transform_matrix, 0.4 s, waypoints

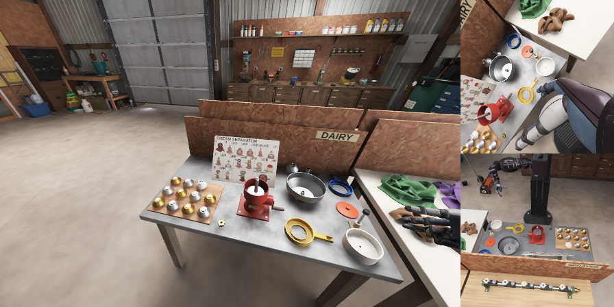R 481 -304 387, 29 85 -43, 34 -51 -79, 81, tips 13 -11 103, 20 89 104, 5 90 105, -9 34 56, -18 33 50. Base. Head 18 33. Camera 136 24 708, 80 27 -54, 32 -95 0
matrix: 0.892 0.342 0.294 0.481 -0.085 -0.512 0.855 -0.304 0.443 -0.788 -0.428 0.387; gripper: 0.081; thumb: 0.013 -0.011 0.103; index: 0.020 0.089 0.104; middle: 0.005 0.090 0.105; ring: -0.009 0.034 0.056; little: -0.018 0.033 0.050
base: 0.000 0.000 0.000
head: 0.323 0.569

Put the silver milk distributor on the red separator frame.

matrix: 0.785 0.618 0.047 0.504 0.389 -0.550 0.739 -0.229 0.483 -0.562 -0.672 0.349; thumb: 0.013 -0.010 0.103
